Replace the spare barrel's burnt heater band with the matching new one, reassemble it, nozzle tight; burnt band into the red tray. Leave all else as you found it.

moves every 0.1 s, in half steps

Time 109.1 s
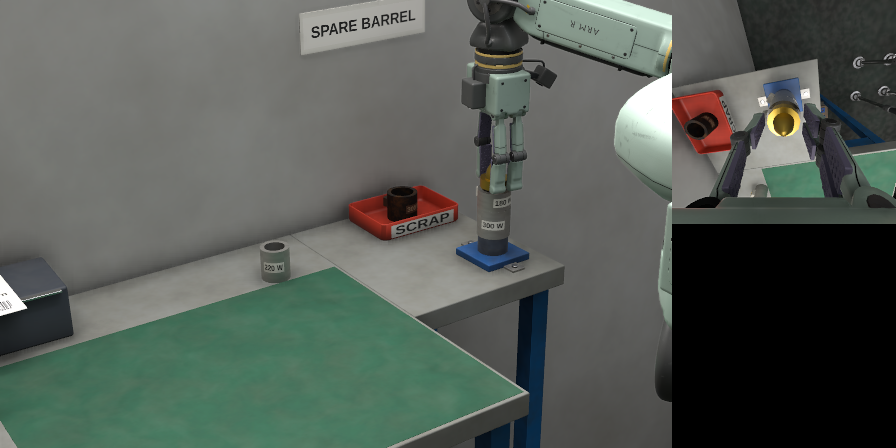C524 R551635600500600500537500407049e619594543

R502502501500382500500e502516507
R500500500500384500500
R501498498500382500500
R500500500500384500500
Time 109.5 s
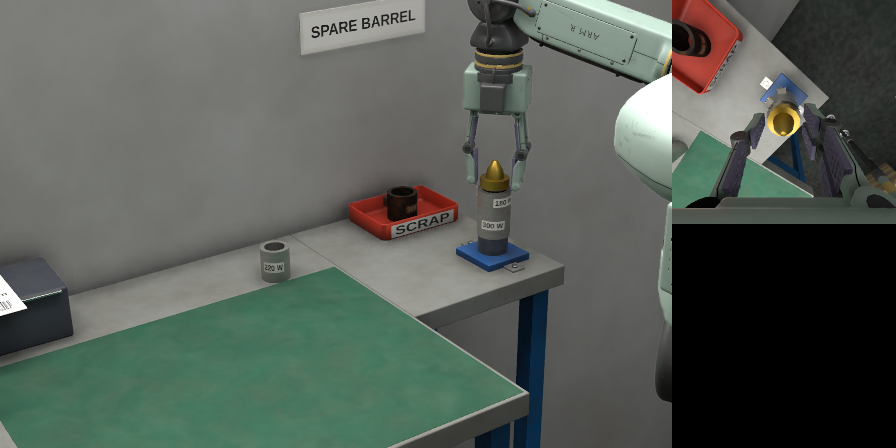C524 R551635600500600500598500481049e619598545

R500500500500382500500
R500500500500382500500
R500500500500382500500
R500500500500386500500e499506502
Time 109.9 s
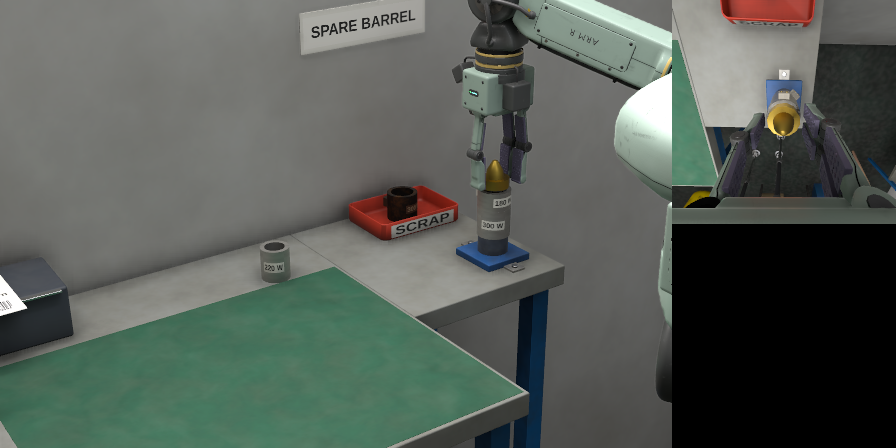C524 R551635600500600500577500564049e618602547

R500500500500384500500e501494496
R500500500500382500500e502488494
R500500500500382500500
R500500500500384500500
